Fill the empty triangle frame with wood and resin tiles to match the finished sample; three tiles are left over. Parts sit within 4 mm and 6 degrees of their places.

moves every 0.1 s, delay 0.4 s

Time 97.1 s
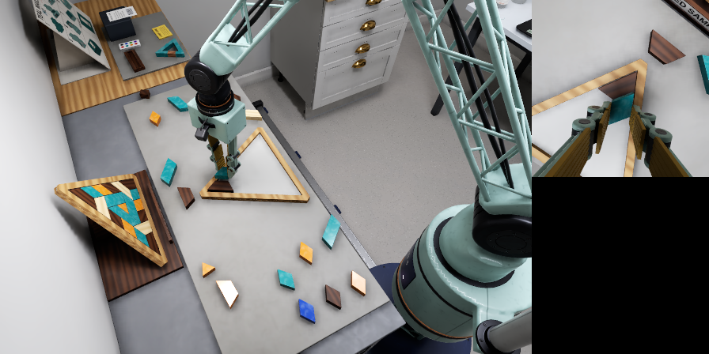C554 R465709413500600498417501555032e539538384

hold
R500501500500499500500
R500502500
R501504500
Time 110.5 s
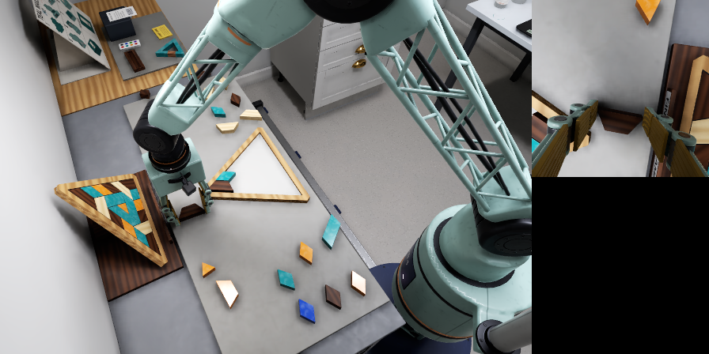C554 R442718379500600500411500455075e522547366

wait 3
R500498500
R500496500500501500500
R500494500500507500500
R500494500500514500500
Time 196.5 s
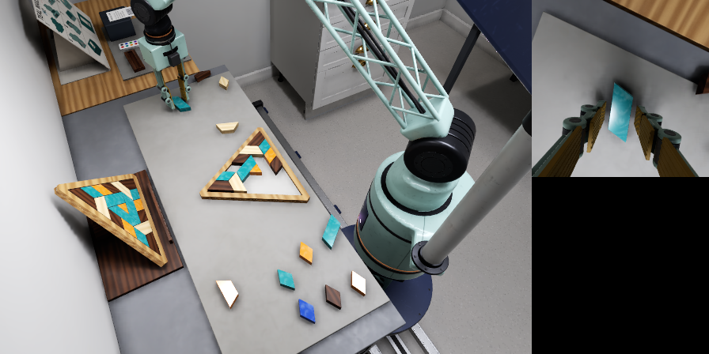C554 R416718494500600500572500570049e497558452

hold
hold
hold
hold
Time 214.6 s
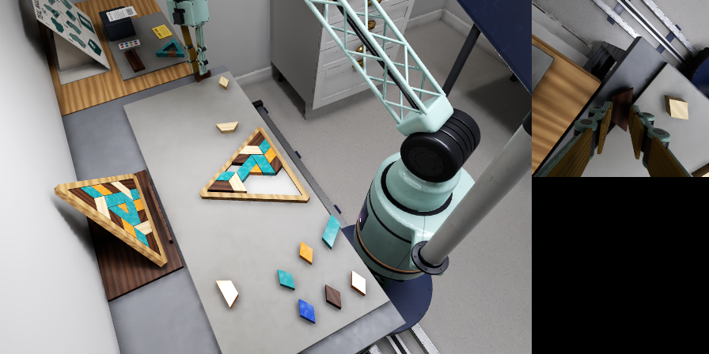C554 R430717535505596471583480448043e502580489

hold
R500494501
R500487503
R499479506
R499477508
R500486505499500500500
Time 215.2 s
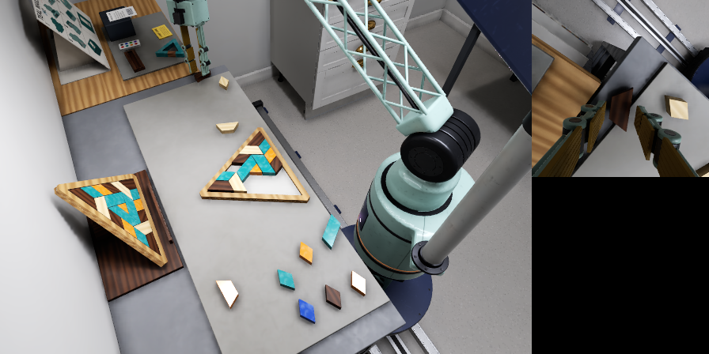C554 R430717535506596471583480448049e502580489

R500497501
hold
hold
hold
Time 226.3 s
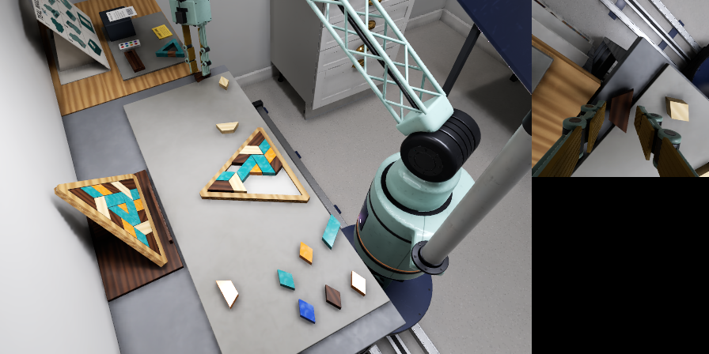C554 R430718535505596472583481448050e502580489

R499501500501500500500
hold
R500501499500500500473
hold
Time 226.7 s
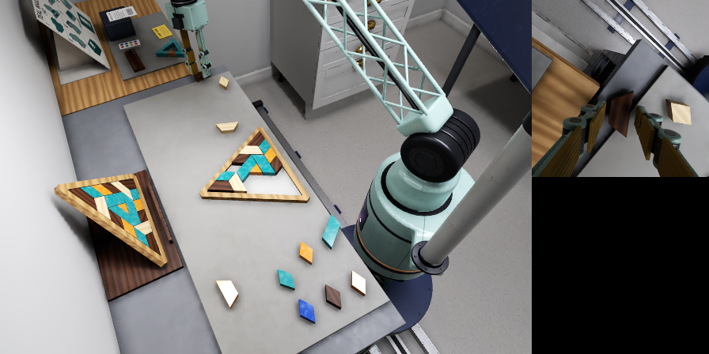C554 R430720535508597477583481448050e500579487

R500500500
hold
hold
hold
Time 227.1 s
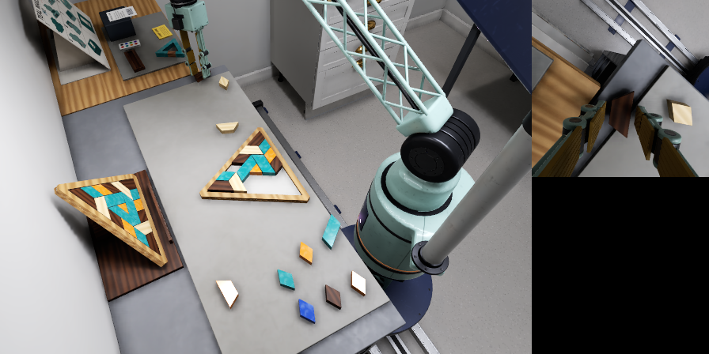C554 R430720535508597478583481448050e500579486

hold
hold
R500494501
R500487502500498500500
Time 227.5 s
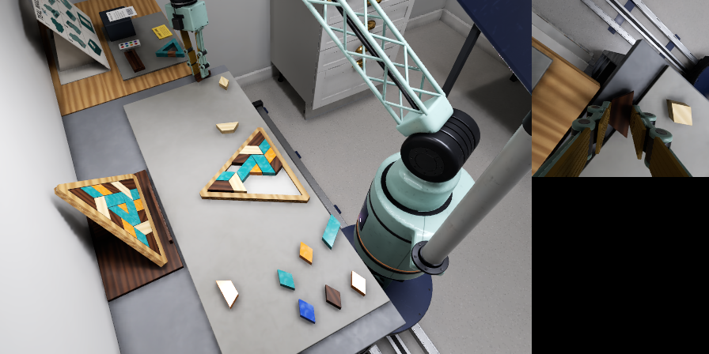C554 R430720535508597478583481448032e500579486

R505478498500492502500
R511475492501485504500
R519477483502478505500
R525484476502473506500
R528490472503471506500
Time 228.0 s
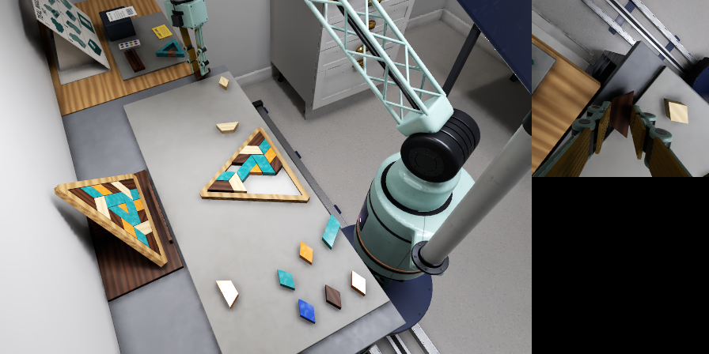C554 R430716535508597478585482450032e501578486

R529492471504470506500
R528495471505471505500
R527498472505472505500
R525500474505474505500
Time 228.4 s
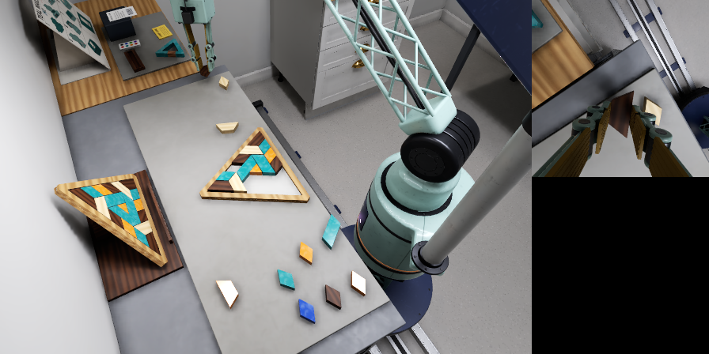C554 R439709528505599484598492482032e509564478

R522501477504478504500
R515502483503484502500
R509503490502489501500
hold
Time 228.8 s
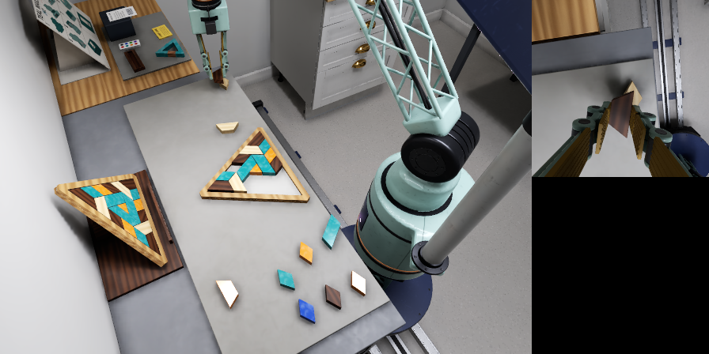C554 R452707514499600495596502529032e522544463

hold
hold
R500500500500500500500
hold
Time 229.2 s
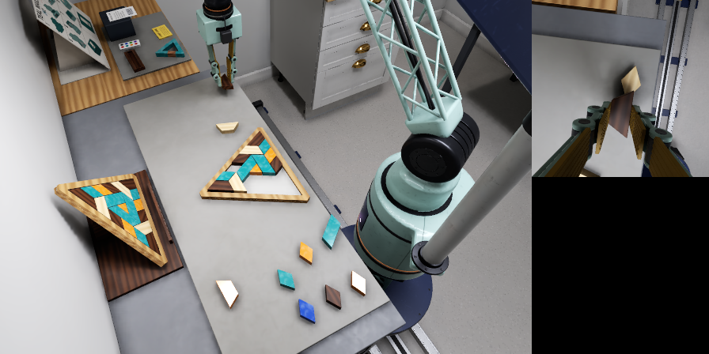C554 R457708509497600499589504546032e525540458

hold
B497504500
B492509500
B485515500
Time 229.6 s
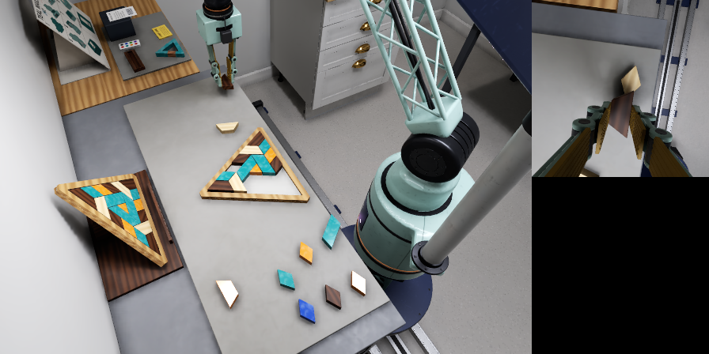C554 R457708509497600498589503546032e525540459

B479521500
B473528499
B467533499
B463537500
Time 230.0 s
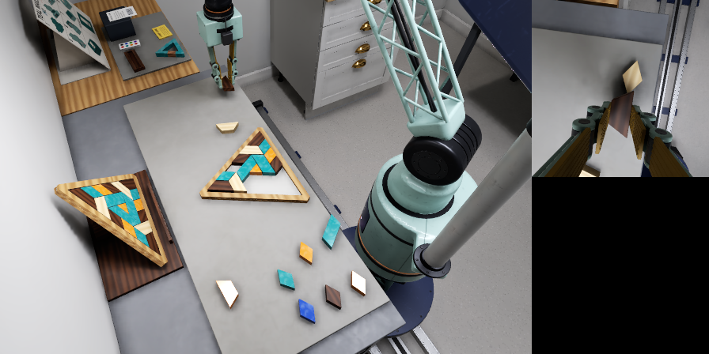C554 R458708506497600498589503546032e526540457

R500500500501500501500 B460541500
R499500499 B456545499
B453547499
B451549499
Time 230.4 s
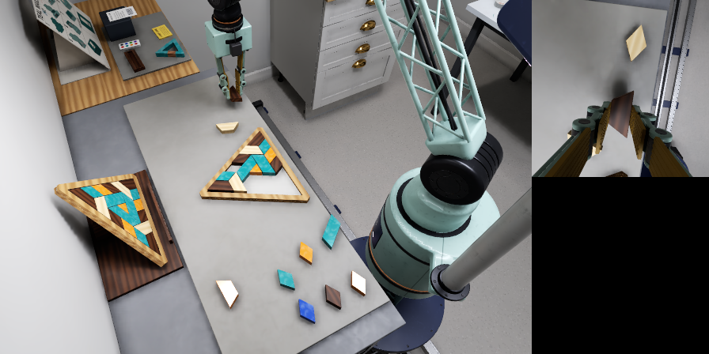C554 R468708488497600498589504546032e536540438

B451550500
B450550500
B450549499
B452549499
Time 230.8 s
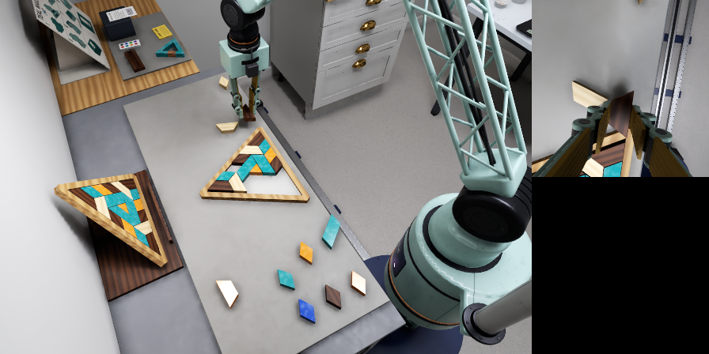C554 R481708464497600499589504545032e549540412

B455547499
B457543500
R500500501499500499500 B460539500
B465535499
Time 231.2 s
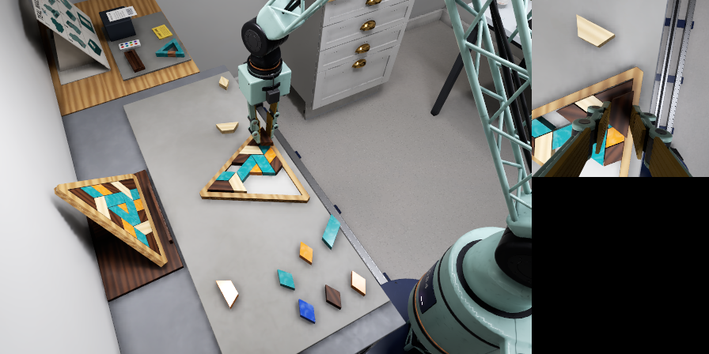C554 R495708437496600499589504545032e563540386

B470530499
B476524500
R500500500 B481519500
B487513500
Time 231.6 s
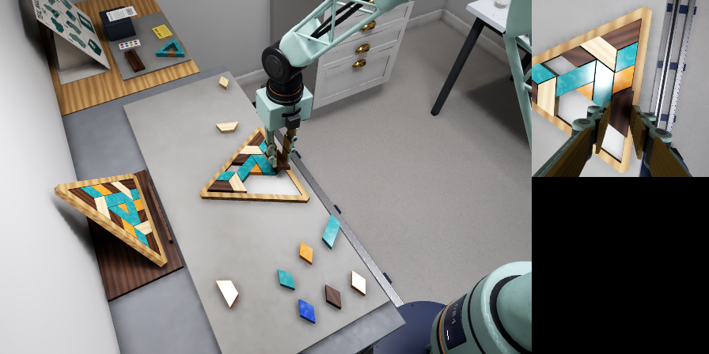C554 R506708417497600498589503545032e572540369

B494507500
hold
hold
hold
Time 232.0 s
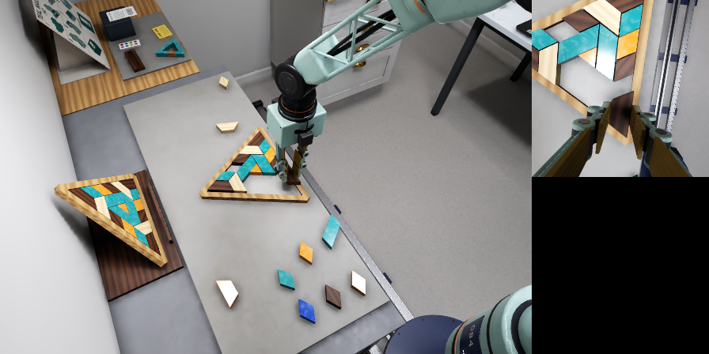C554 R513708405497600499589503545032e580540353

hold
hold
R500500499499500501500
R500501498498500502500
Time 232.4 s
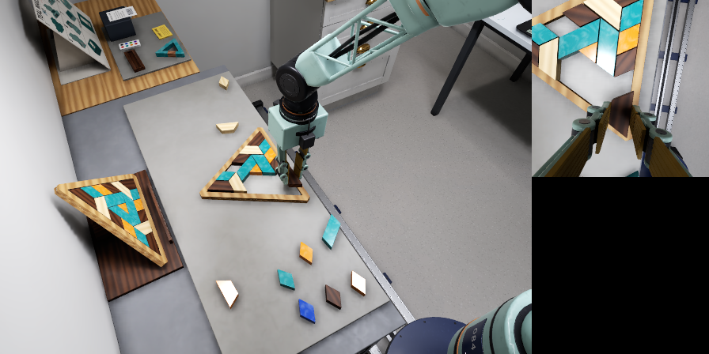C554 R512708404497600498589503545032e580540353

R500502497498500503500
R499502497497500503500
R499502497
R500504499499500501500
R501505499
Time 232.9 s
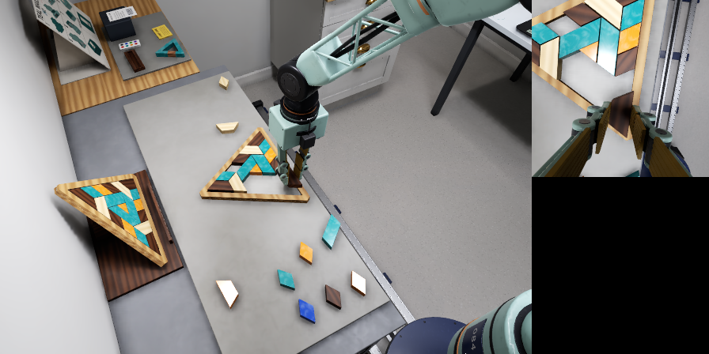C554 R513708404496600496589505545032e581540354

R501505500
R500505500
R500505500
R500505500
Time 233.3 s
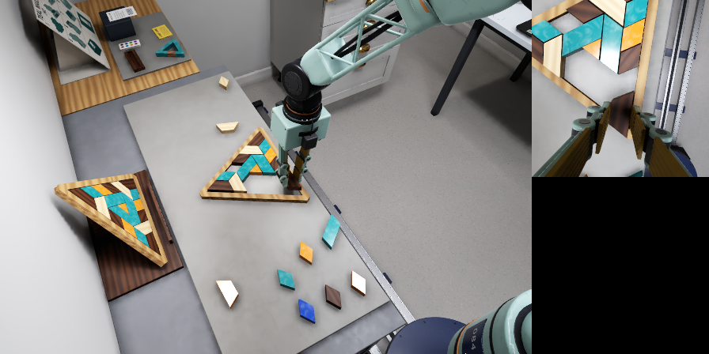C554 R512710403493600494589509545032e581541355

R500504500
R500504500
R500504500
R500505500
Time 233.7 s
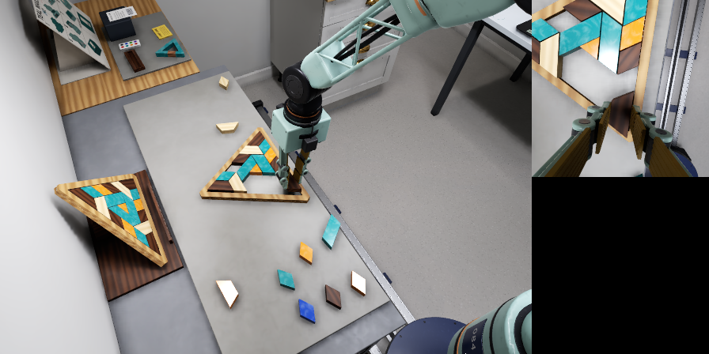C554 R512712403493600494589509545032e580541355

R499505500
R499505500
R500504500
R501504499
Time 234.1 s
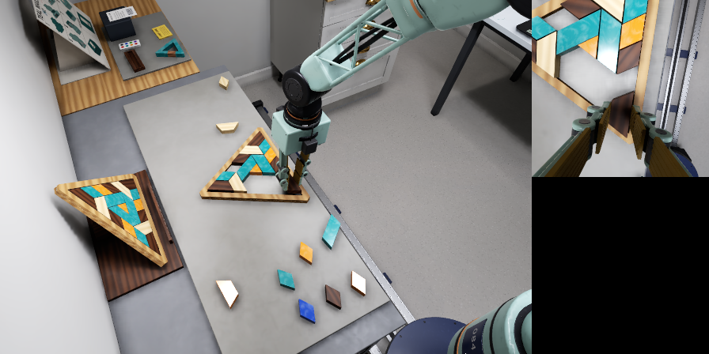C554 R512714403493600494589509545032e579543356

R502502499
R502501499
hold
hold
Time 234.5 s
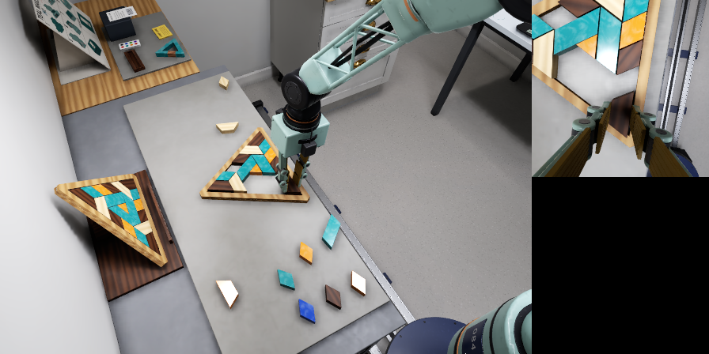C554 R512716403493600494589509545032e578543357

R500500499499500500510
R500501499499500500507
hold
hold
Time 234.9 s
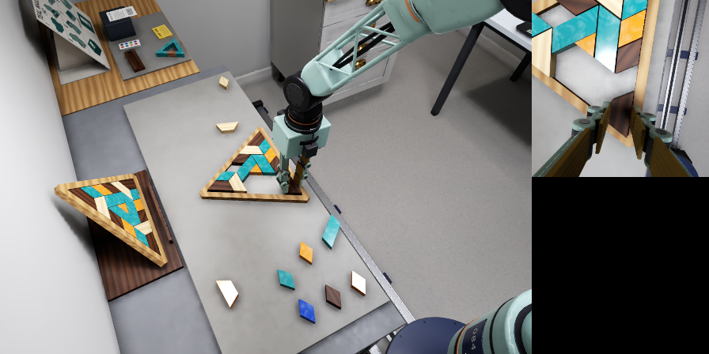C554 R513716402493600495589509545032e578543357

hold
hold
hold
hold
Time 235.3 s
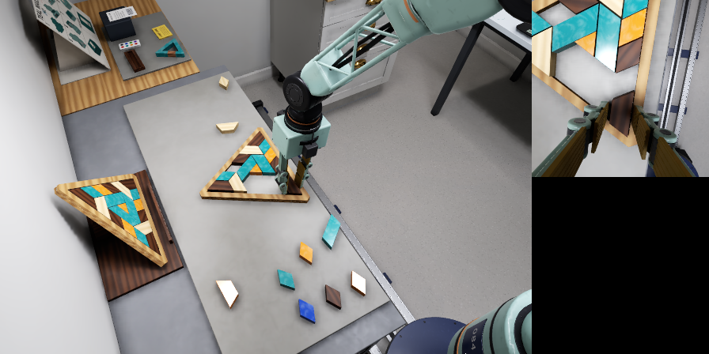C554 R513717402493600494589509545040e578543357

R500500501
hold
R500500501
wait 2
R501493500
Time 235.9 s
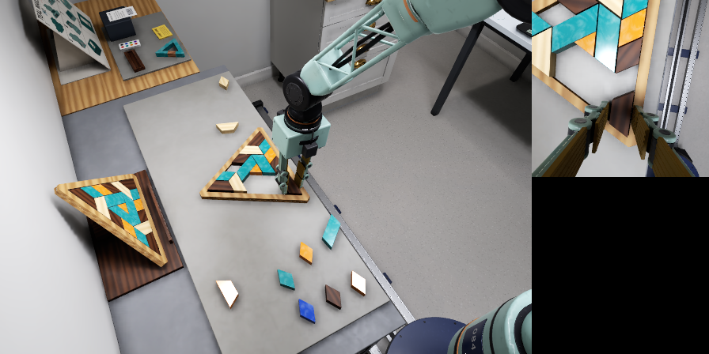C554 R513717402493600494589509545040e578544357

R502487499501500500510
R505481490501497500500
R507480479501493500500
R511482467501492499500
R512487459501492499500
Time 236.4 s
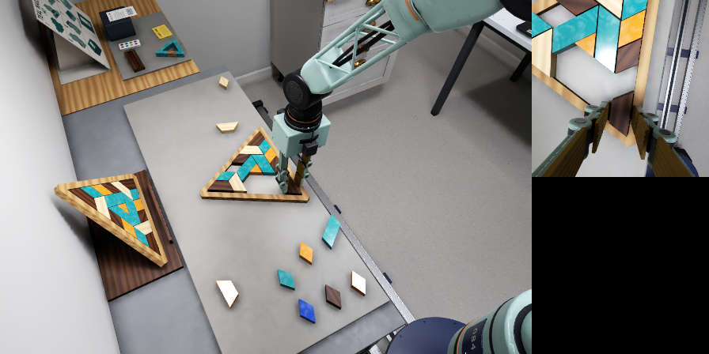C554 R513715403493600494589509545040e579543357

R513491454501492499500
R514493453500492499500
R514495453500492498500
R513497454499492498500
